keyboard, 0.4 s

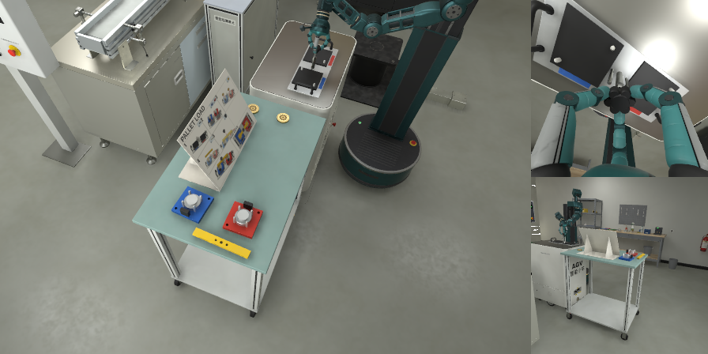R 312 1135 1535, 0 100 0, 29 0 96, 35, tips 0 -24 152, 22 13 152, -23 13 152. Base. Camera 2128, 4 83 55, 100 -5 0

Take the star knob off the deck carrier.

> r7 x15 middle -2 -1 0
